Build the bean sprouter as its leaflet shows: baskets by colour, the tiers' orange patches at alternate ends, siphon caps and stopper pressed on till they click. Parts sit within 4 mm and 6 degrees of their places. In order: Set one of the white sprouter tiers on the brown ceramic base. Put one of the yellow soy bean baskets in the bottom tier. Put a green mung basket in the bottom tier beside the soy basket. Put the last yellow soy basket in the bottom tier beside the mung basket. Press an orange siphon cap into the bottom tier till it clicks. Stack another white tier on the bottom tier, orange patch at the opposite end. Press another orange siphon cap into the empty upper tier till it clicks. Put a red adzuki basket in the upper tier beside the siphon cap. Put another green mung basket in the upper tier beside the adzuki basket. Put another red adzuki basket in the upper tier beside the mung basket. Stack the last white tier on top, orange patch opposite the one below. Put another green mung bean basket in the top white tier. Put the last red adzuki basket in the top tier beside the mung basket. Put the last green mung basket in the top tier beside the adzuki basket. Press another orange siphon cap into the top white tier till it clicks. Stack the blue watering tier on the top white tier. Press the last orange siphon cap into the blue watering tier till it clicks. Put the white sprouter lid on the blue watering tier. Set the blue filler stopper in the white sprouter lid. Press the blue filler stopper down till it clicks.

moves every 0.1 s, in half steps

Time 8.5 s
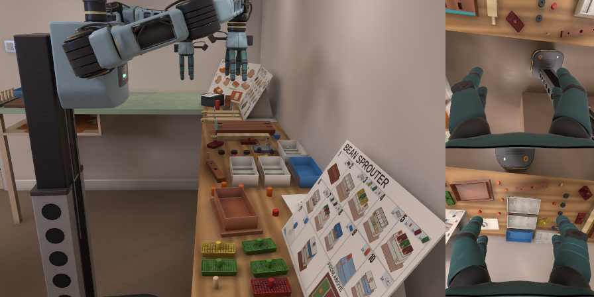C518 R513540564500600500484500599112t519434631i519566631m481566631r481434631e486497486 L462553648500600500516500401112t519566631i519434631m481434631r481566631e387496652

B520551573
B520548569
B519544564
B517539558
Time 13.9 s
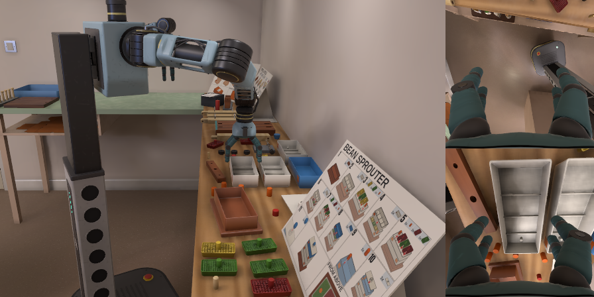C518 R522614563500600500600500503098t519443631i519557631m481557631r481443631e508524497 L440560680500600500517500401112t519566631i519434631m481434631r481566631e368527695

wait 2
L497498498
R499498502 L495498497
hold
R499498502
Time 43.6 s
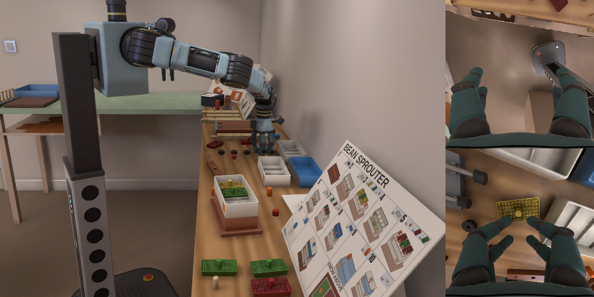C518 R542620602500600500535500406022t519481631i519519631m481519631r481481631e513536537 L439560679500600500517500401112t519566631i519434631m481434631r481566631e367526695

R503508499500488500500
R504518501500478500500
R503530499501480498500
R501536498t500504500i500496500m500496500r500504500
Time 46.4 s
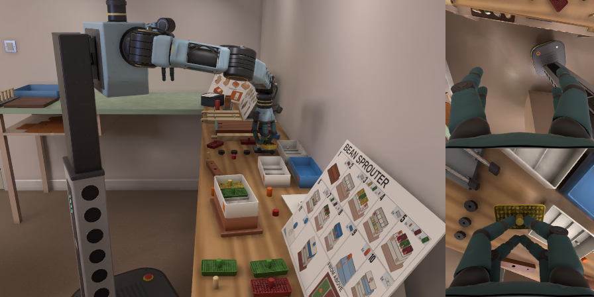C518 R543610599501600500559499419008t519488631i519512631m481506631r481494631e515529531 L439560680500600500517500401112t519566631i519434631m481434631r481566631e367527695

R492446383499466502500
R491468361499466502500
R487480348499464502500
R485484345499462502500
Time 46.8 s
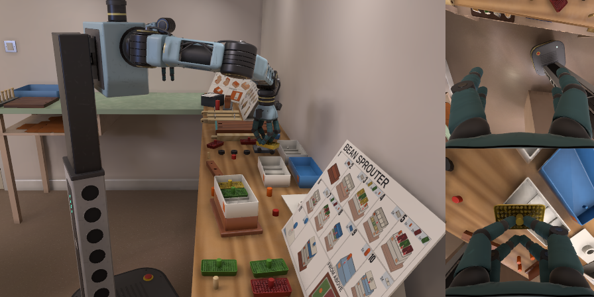C518 R542602573502600501576499436008t519488631i519512631m481506631r481494631e513525509 L439559679500600500517500401112t519566631i519434631m481434631r481566631e367526695

R481486347498462503500e448484377
R478486347498462503500e436482381
R473486348498462503500
R467488349499462502500
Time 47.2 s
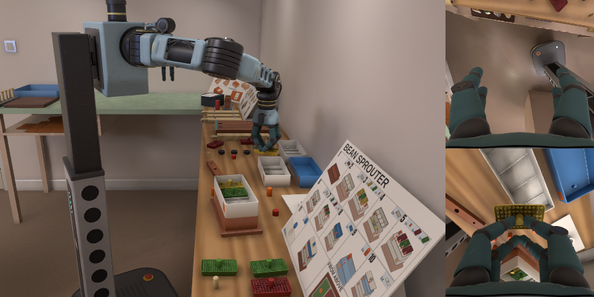C518 R539599547501600501589499455008t519488631i519512631m481506631r481494631e502522486 L439560679500600500517500401112t519566631i519434631m481434631r481566631e367526695

R461486352499464502500
R455488353499464502500
R449488354499462502500
R447488355497462501500
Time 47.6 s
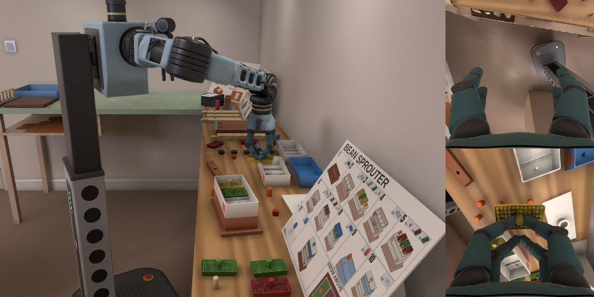C518 R533597524501600501597499474008t519488631i519512631m481506631r481494631e483521469 L439559679500600500517500401112t519566631i519434631m481434631r481566631e367526695

R443486357497462501500e370498445
R439486359496464502500e370502457
R438488361498464503500
R439490366498464503500
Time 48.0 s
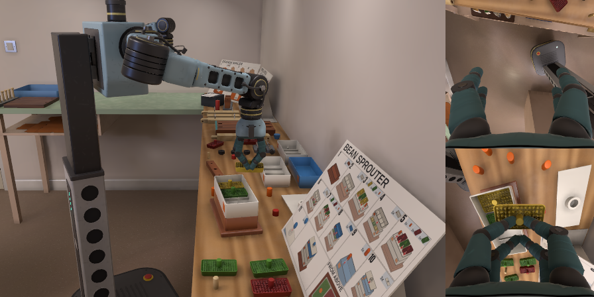C518 R522595496501600501600499499008t519488631i519512631m481506631r481494631e459520460 L439559679500600500517500401112t519566631i519434631m481434631r481566631e368527695

R446498383499468502500
R458510406499474502500
R471528436499480502500
R483540462497484501500
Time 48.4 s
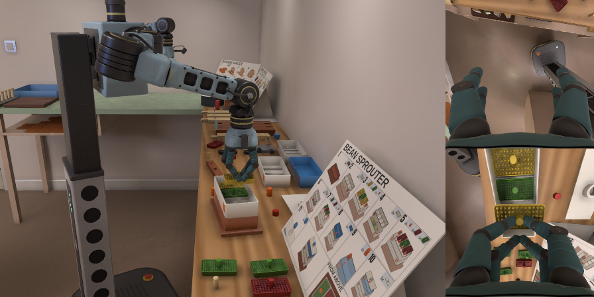C518 R515598480500600501599500515008t519488631i519512631m481506631r481494631e446518458 L439559679500600500517500401112t519566631i519434631m481434631r481566631e368527695

R491534482497490501500
hold
R497504498500498500500
Re497506498
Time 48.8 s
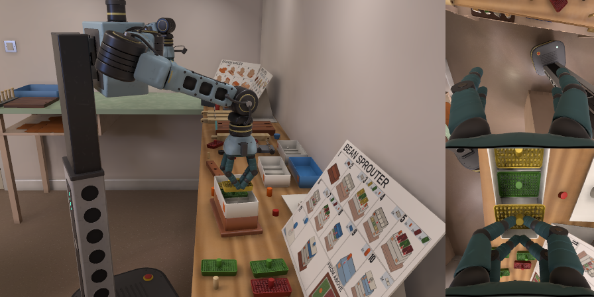C518 R515601479500600500598500519008t519488631i519512631m481506631r481494631e446518458 L439559679500600500517500401112t519566631i519434631m481434631r481566631e368527695

hold
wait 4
R499498502
hold
hold
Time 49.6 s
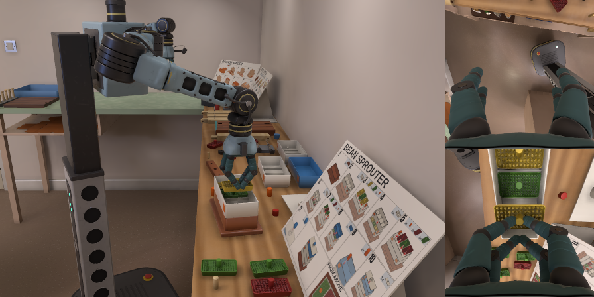C518 R515601479500600500598500519008t519488631i519512631m481506631r481494631e446519458 L439559679500600500517500401112t519566631i519434631m481434631r481566631e368527695

R499500502
hold
hold
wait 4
R497520498
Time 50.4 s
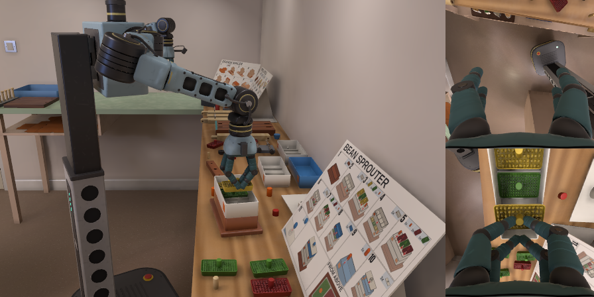C518 R515601479500600500598500519008t519488631i519512631m481506631r481494631e446519458 L439559679500600500517500401112t519566631i519434631m481434631r481566631e368527695

R497542498
R497552498
R498546499
R498536499
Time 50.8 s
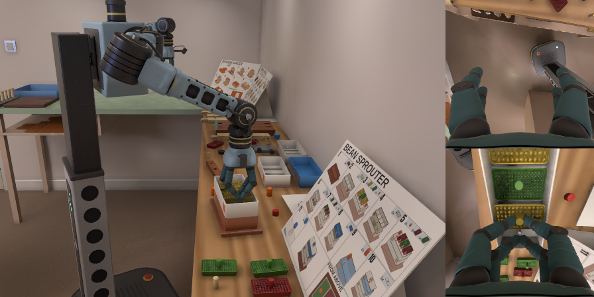C518 R514610479500600500598500519008t519488631i519512631m481506631r481494631e449519458 L439559679500600500517500401112t519566631i519434631m481434631r481566631e368527695

R497528501
R497516501e504506501
Re500506500
hold
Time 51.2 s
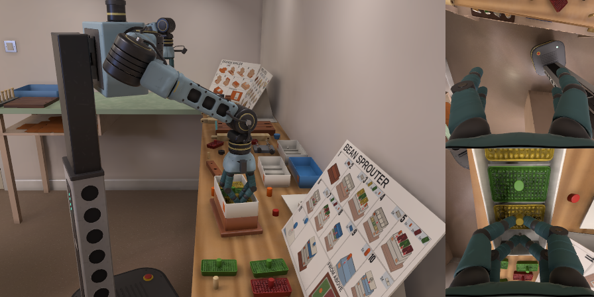C518 R514613479500600500598500519008t519488631i519512631m481506631r481494631e451520458 L439559679500600500517500401112t519566631i519434631m481434631r481566631e368527695

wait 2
Rt500505498i500492497m500491496r500508496
Rt500502500i500497499m500497499r500503499
Rt500499500i500501500m500501500r500499500
Rt500497500i500503500m500503500r500497500
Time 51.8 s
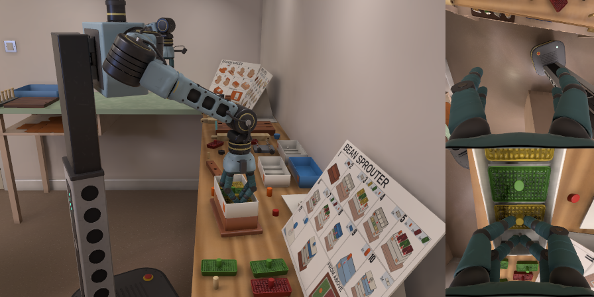C518 R514613479500600500598500519010t519487631i519513631m481507632r481493631e451520458 L439559679500600500517500401112t519566631i519434631m481434631r481566631e368527695

Rt500495500i500505500m500505500r500495500
R497494501t500491500i500508500m500512500r500489500
R497472501t500495500i500505500m500511500
R499446502t500498500i500502500r500492500
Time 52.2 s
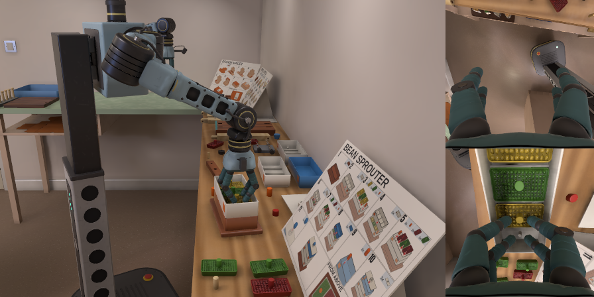C518 R514610479500600500598500519024t519480631i519520631m481517632r481484632e450520458 L439559679500600500517500401112t519566631i519434631m481434631r481566631e368527695

R500420507t500501500e471494500
R501410520500496500500t500498500i500502500m500504500r500495500e475496498
R509434557500478500500i500503500e507498500
R517470596499458502500e548502501
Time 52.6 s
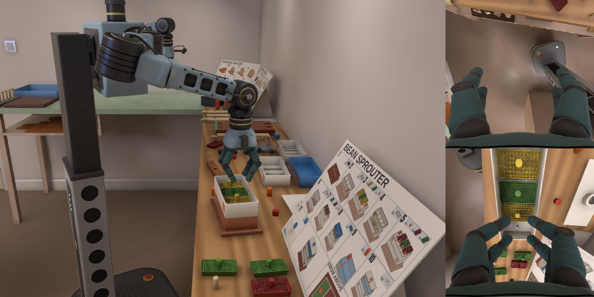C518 R515597485501600500597499526027t519478631i519521631m481521632r481479632e446519458 L439559679500600500517500401112t519566631i519434631m481434631r481566631e368527695

R524500628499442502500
R526512639500436500500
R525516641502434501500
R522518641502434501500
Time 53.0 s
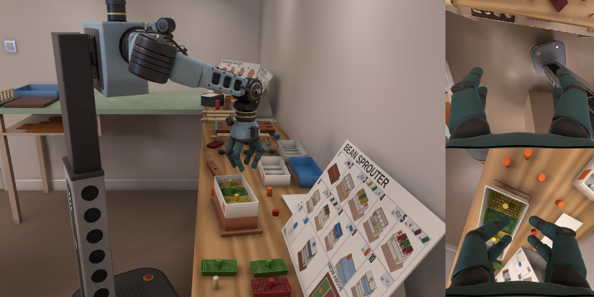C518 R519599506500600499583500556028t519478631i519522631m481522632r481478632e463519460 L439559679500600500517500401112t519566631i519434631m481434631r481566631e368527695

R520526634502436501500
R519538622503438499500
R513564584503442499500
R507586546501446498500
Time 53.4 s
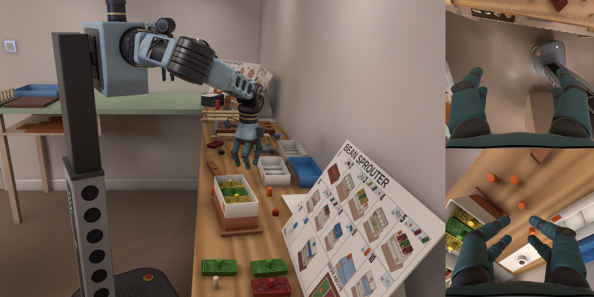C518 R523606528499600499555501583028t519478631i519522631m481522632r481478632e484521469 L439560679500600500517500401112t519566631i519434631m481434631r481566631e368527695

R500590517501454498500
R498578503501462498500
R497548498501476498500
R498522496
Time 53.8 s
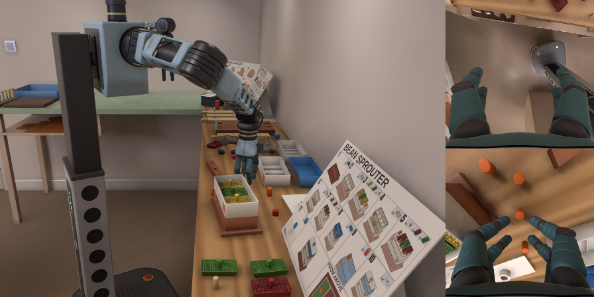C518 R523620530500600499533501595028t519478631i519522631m481522632r481478632e491524474 L439559679500600500517500401112t519566631i519434631m481434631r481566631e367526695

hold
hold
hold
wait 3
R500514500
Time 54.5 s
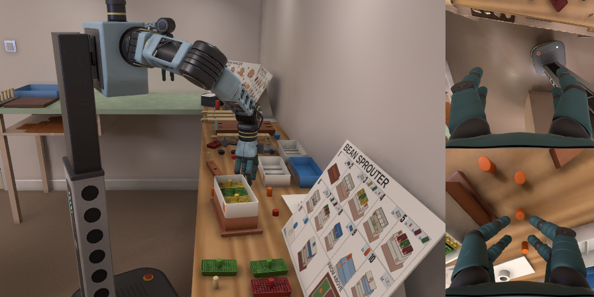C518 R523621530500600500532500595028t519478631i519522631m481522632r481478632e490524474 L439559679500600500517500401112t519566631i519434631m481434631r481566631e367527695

R499530502502500501500
R499540502
R500538500t500505500i500495500m500494500r500506500
R498526499
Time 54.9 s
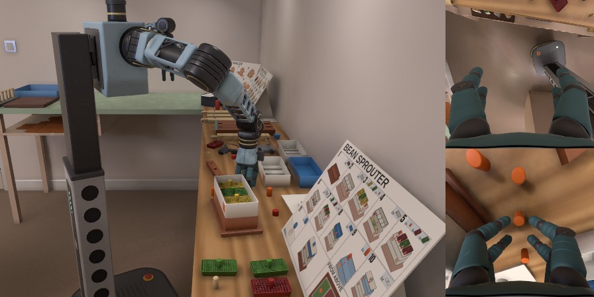C518 R523627530499600500532500595024t519480631i519521631m481520632r481480632e493526477 L439559679500600500517500401112t519566631i519434631m481434631r481566631e367527695

Ri500495500m500494500r500506500
Rt500505500i500495500m500494500r500506500
Rt500505500i500495500m500494500r500506500
Rt500505500i500495500m500494500r500506500
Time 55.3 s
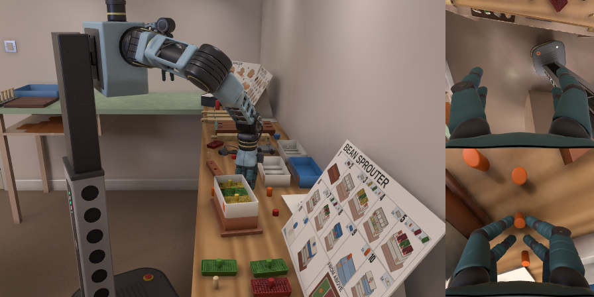C518 R523628530500600500532500595015t519485631i519516632m481513632r481487632e493527477 L439559679500600500517500401112t519566631i519434631m481434631r481566631e367526695

Rt500499500i500499500m500494500r500506500
Rt500499500m500494500r500506500
Rm500494499r500506499
Rt500504499i500495498m500497498r500503498
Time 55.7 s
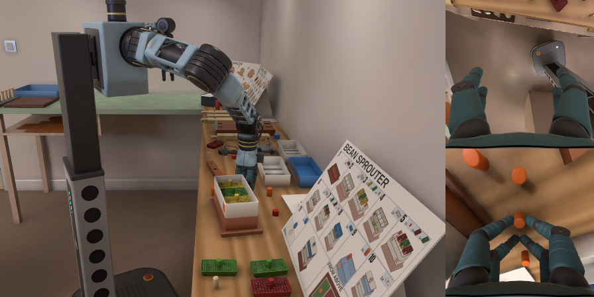C518 R523628530500600500532500595016t519484631i519516632m481507631r481493631e493527477 L439559679500600500517500401112t519566631i519434631m481434631r481566631e367527695

Rt500507497i500490496m500493496r500507496
Rt500510497i500486495m500490495r500510495
R498496499500502500500t500508497m500490495r500510495
R498472499500510500500
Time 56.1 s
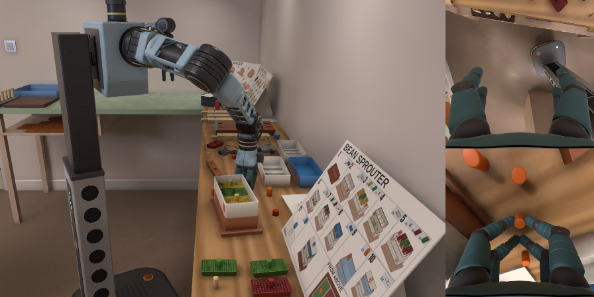C518 R523628530500600500533500594012t519486631i519515631m481506630r481494630e493527477 L439559679500600500517500401112t519566631i519434631m481434631r481566631e367527695

R500444500500518500500
R499414502500526500500
R498398499500532500500
R498388496500536500500
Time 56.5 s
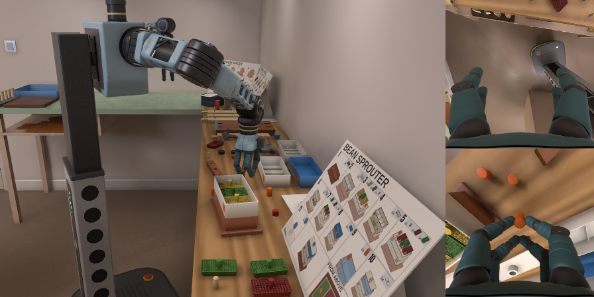C518 R523613530500600501548499588012t519486631i519515631m481506630r481494630e488523473 L439559679500600500517500401112t519566631i519434631m481434631r481566631e367527695

R496388488500538500500
R494398462500538500500e439488465
R490414433499540502500e421492460
R485448398499542502500e403500458
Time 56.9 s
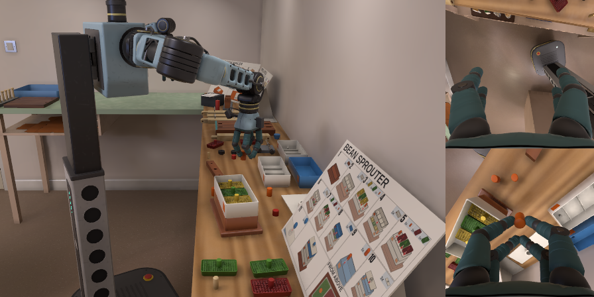C518 R523595523501600501567499574012t519486631i519515631m481506630r481494630e478520466 L439560679500600500517500401112t519566631i519434631m481434631r481566631e368527695

R481480371499544502500
R480504356499546502500
R479512353499548502500
R481514351499548502500e410498487
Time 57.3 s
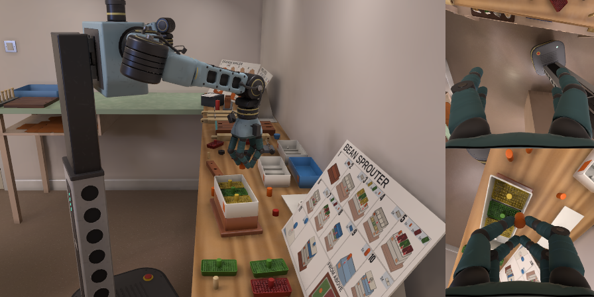C518 R520596498500600501585500552012t519486631i519515631m481506630r481494630e459520459 L439559679500600500517500401112t519566631i519434631m481434631r481566631e368527695

R481516354499546502500e421500492
R481516361498544499500e435500496
R482516374498540499500e454500500
R483524404497534501500
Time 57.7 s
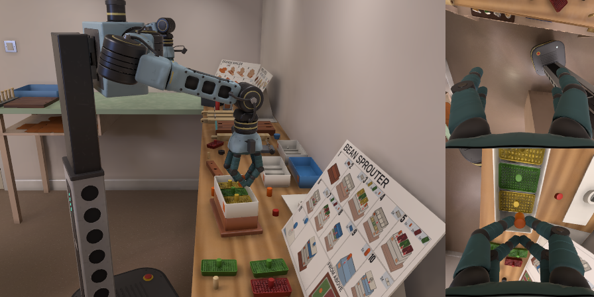C518 R517599474500600501596500528012t519486631i519515631m481506630r481494630e447520458 L439559679500600500517500401112t519566631i519434631m481434631r481566631e368527695

R490530437497526501500
R495524468
hold
R498502496498502499500
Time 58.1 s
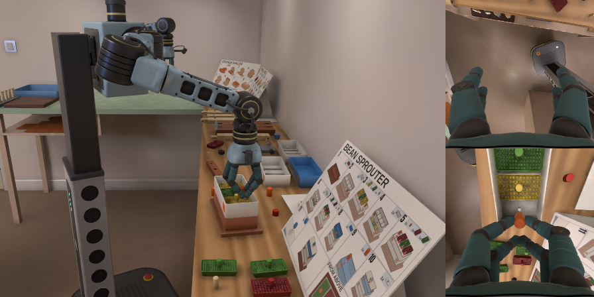C518 R517602468500600501598500519012t519486631i519515631m481506630r481494630e446520458 L439559679500600500517500401112t519566631i519434631m481434631r481566631e368527695

hold
hold
hold
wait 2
R498500503
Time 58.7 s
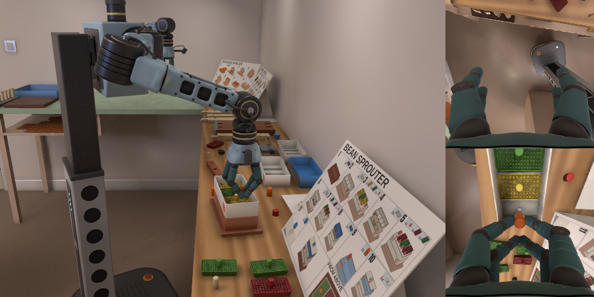C518 R517603468500600500598500519012t519486631i519515631m481506630r481494630e446520458 L439559679500600500517500401112t519566631i519434631m481434631r481566631e368527695

R497506505
R498522503
R499538502
R500542500
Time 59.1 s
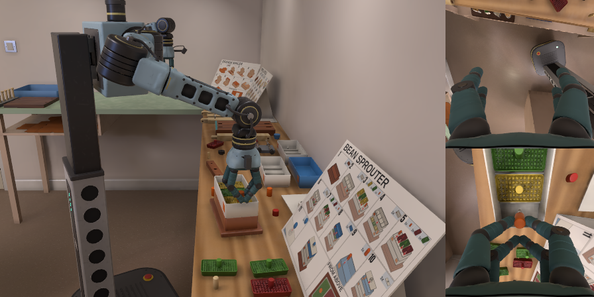C518 R516607469500600500598500519012t519486631i519515631m481506630r481494630e447520458 L439559679500600500517500401112t519566631i519434631m481434631r481566631e368527695

R497538501
R497532501500500500500
R497526501e512510501
R497516501
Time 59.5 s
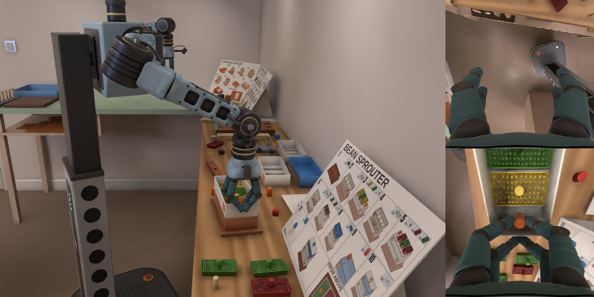C518 R517613469500600500598500519012t519486631i519515631m481506630r481494630e450521458 L439559679500600500517500401112t519566631i519434631m481434631r481566631e368527695

hold
hold
hold
R498502499t500511496i500482492m500486493r500514493
R498506499t500513494i500478490m500483490r500517490
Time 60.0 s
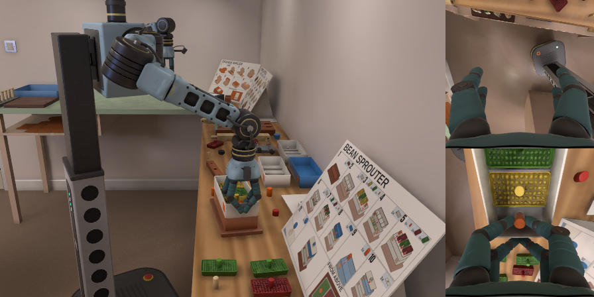C518 R516614469500600500598500519012t519486631i519514631m481505630r481494630e450522458 L439559679500600500517500401112t519566631i519434631m481434631r481566631e368528695

R498510499t500514494m500482490r500518490
R497510501
R498512499
R498516499
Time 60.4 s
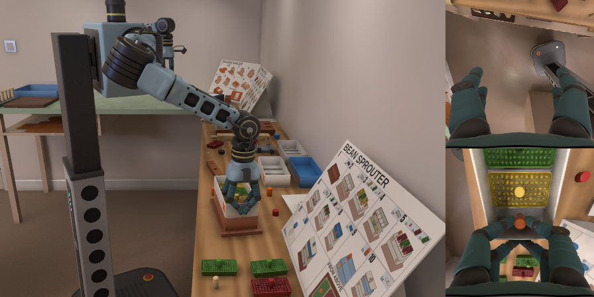C518 R516615469500600500598500519011t519487630i519514631m481505630r481494630e451522458 L439560679500600500517500401112t519566631i519434631m481434631r481566631e368527695

R498516496
hold
R499500497
hold
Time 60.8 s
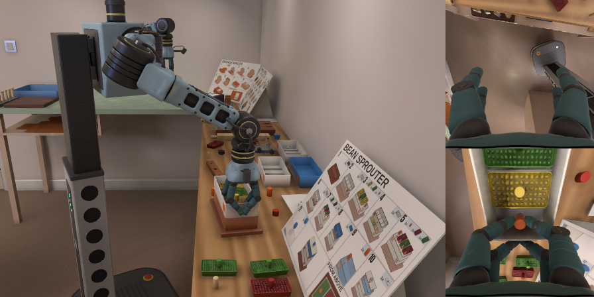C518 R516615469500600501598500519011t519487630i519514631m481505630r481494630e451522458 L439560680500600500517500401112t519566631i519434631m481434631r481566631e368528695

hold
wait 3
R498502499t500507498i500488496m500491496r500509496
R498500499t500501500i500501500m500501500r500501500
Rt500498500i500502500m500502500r500498500
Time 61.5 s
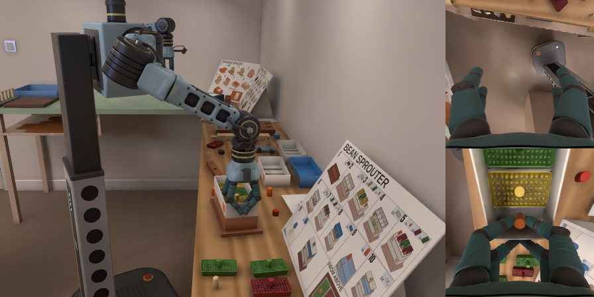C518 R516614469500600500598500519014t519486631i519516631m481507630r481494630e451522458 L439559679500600500517500401112t519566631i519434631m481434631r481566631e368528695

Rt500496500i500504500m500504500r500496500
Rt500491500i500508500m500513500r500487500
R498494499t500490500i500509499m500513500r500487500
R499470502t500496501i500504500m500511501r500489501
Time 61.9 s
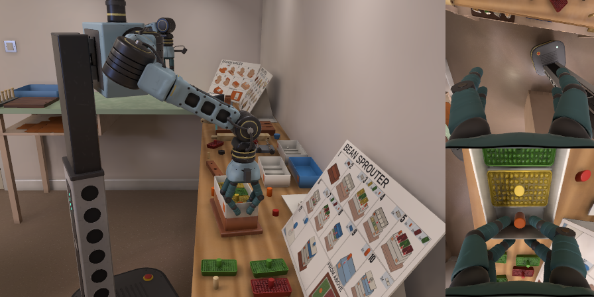C518 R516614468500600500598500519030t519477631i519523631m481517631r481483630e451522458 L439559679500600500517500401112t519566631i519434631m481434631r481566631e368528695

R502442508m500506501
R515428535t500501500r500497500
R533430566500502500500t500495500i500505500m500508500r500492500
R553448599500506500500t500482500i500517500m500519500r500481500e557508505
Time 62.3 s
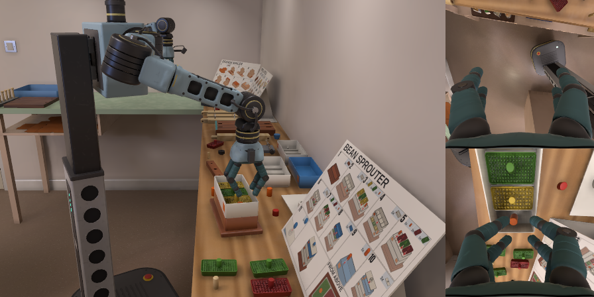C518 R519604474500600500598500519030t519477631i519523631m481522631r481478631e450520458 L439559679500600501517500401112t519566631i519434631m481434631r481566631e368528695

R569468622500508500500t500471500i500529500m500530500r500470500
R576478634500508500500t500468500i500533500m500534500r500466500
R575482638500508500500
R574482640500508500500
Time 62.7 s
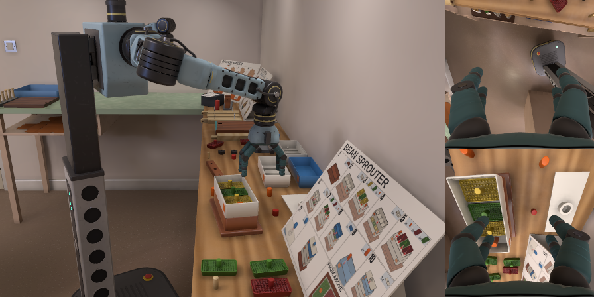C518 R533598499499600499599501513099t519442632i519557632m481557632r481443632e467521462 L439559679500600501517500401112t519566631i519434631m481434631r481566631e368527695

R574480640501510498500t500496499
R573480637501510498500
R570482632501508498500
R562492615501506498500
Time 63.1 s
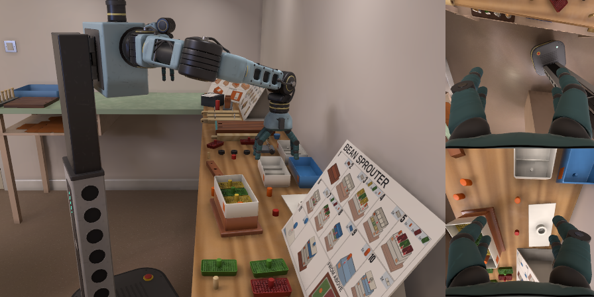C518 R546596524499600499600501507104t519440631i519560631m481560632r481440631e489521473 L439559679500600501517500401112t519566631i519434631m481434631r481566631e368527695

R548504593501506498500
R532524563
R518538537501504498500
R509534516
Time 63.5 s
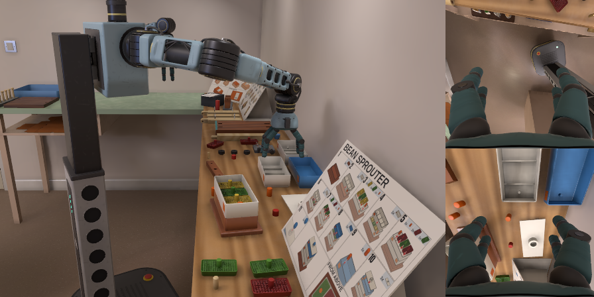C518 R552600535499600499600501504104t519440631i519560631m481560632r481440631e500522483 L439559679500600500517500401112t519566631i519434631m481434631r481566631e368527695

hold
hold
hold
hold
hold
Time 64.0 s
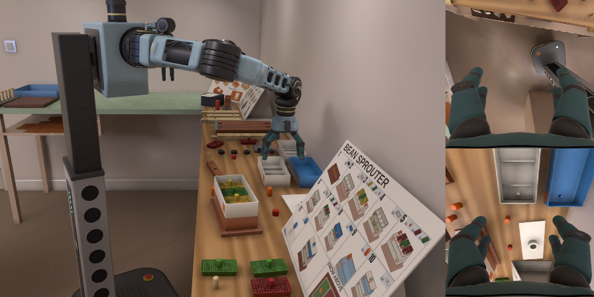C518 R552601535499600500600501504104t519440631i519560631m481560632r481440631e500523484 L439559679500600500517500401112t519566631i519434631m481434631r481566631e368527695

B503505500
B508514500
B513524500
R498496511498500499500 B518533500
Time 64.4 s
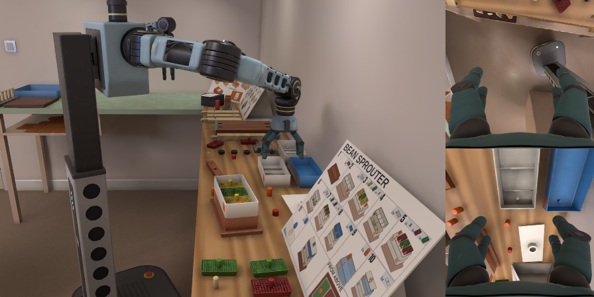C518 R552602540499600500600501504104t519440631i519560631m481560632r481440631e500523491 L439559684500600501517501401112t519566631i519434631m481434631r481566631e368527701

R496496509 B523541500
B527547501
B529552501
B531556500
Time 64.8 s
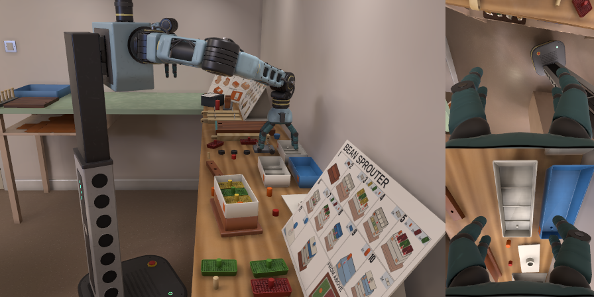C518 R552601565500600499600500504104t519440631i519560631m481560632r481440631e500523514 L439560709500600500517500401112t519566631i519434631m481434631r481566631e367527724

B532558500
B532558500
B531556500
B529552500
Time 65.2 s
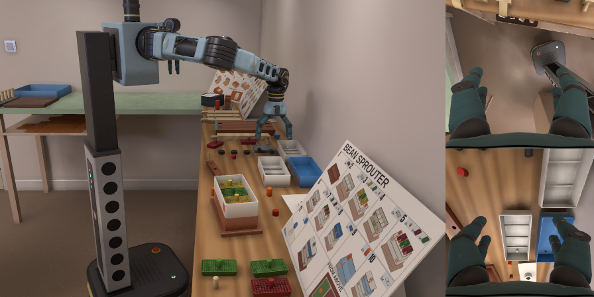C518 R552601594500600499600500504104t519440631i519560631m481560632r481440631e500523542 L439560738500600500517500401112t519566631i519434631m481434631r481566631e367527753

B526547501
B523541501
B518533500
B513524500
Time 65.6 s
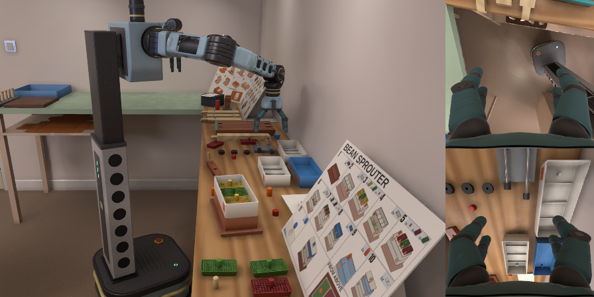C518 R552601615500600499600500504104t519440631i519560631m481560632r481440631e500523563 L438560759500600500517500401112t519566631i519434631m481434631r481566631e366527773

B508514500
hold
hold
hold
